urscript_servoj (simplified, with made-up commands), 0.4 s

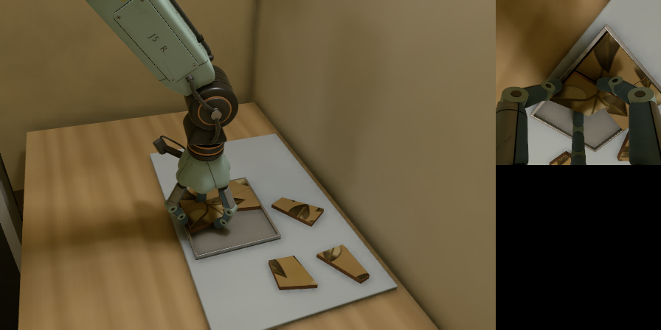R joints 3 26 109 11 37 -17, 441 5 37, -2 11 -99, 100 9 -1, 58, tips 0 -34 146, 32 19 146, -34 19 147. Torso joints 224. Base. Camera 218 -543 580, 40 70 -59, 88 -46 6
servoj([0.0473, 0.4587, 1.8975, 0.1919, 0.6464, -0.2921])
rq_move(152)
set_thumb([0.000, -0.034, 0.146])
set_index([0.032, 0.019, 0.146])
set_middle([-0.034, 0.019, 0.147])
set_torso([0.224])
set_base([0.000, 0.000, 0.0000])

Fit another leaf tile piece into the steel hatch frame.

servoj([0.0466, 0.4604, 1.8999, 0.1914, 0.6383, -0.2919])
rq_move(178)
set_thumb([0.000, -0.032, 0.146])
set_index([0.027, 0.017, 0.145])
set_middle([-0.028, 0.018, 0.145])
